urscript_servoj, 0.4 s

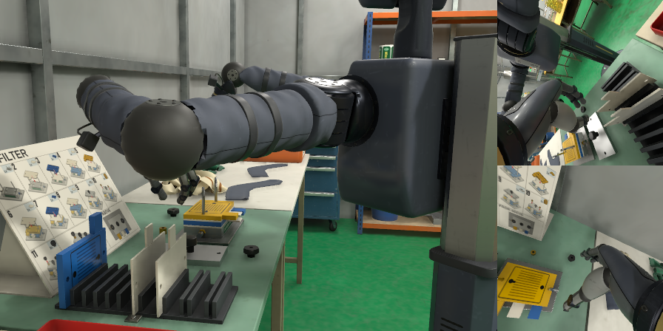R joints 92 -1 -77 48 80 -72 21, 659 87 221, -20 2 -98, 85 51 -16, 96, tips 15 -12 123, 21 106 124, 4 106 125, -13 107 122, -28 104 102. L joints 103 107 -95 116 134 -100 -128, 279 393 194, 31 -30 -90, 72 69 1, 21, tips 15 -28 124, 23 -65 125, 6 -65 125, -10 -40 66, -22 -39 59. Torso joints 654. Base. Camera -499 791 398, 79 -59 -17, -60 -80 1
servoj([1.6093, -0.0195, -1.3480, 0.8343, 1.3945, -1.2652, 0.3583]) # right
rq_move(0) # right
set_thumb([0.015, -0.012, 0.123]) # right
set_index([0.021, 0.106, 0.124]) # right
set_middle([0.004, 0.106, 0.125]) # right
set_ring([-0.013, 0.107, 0.122]) # right
set_little([-0.028, 0.104, 0.102]) # right
servoj([1.7894, 1.8611, -1.6582, 2.0312, 2.3328, -1.7387, -2.2351]) # left
rq_move(198) # left
set_thumb([0.015, -0.028, 0.124]) # left
set_index([0.023, -0.065, 0.125]) # left
set_middle([0.006, -0.065, 0.125]) # left
set_ring([-0.010, -0.040, 0.066]) # left
set_little([-0.022, -0.039, 0.059]) # left
set_torso([0.654])
set_base([0.000, 0.000, 0.0000])

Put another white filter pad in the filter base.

servoj([1.6092, -0.0200, -1.3483, 0.8332, 1.3941, -1.2648, 0.3578]) # right
servoj([1.7647, 1.9662, -1.6587, 2.0407, 2.3084, -1.8071, -2.3119]) # left
rq_move(200) # left
set_ring([-0.010, -0.040, 0.065]) # left
set_little([-0.021, -0.039, 0.059]) # left
set_base([0.000, 0.000, -0.0001])
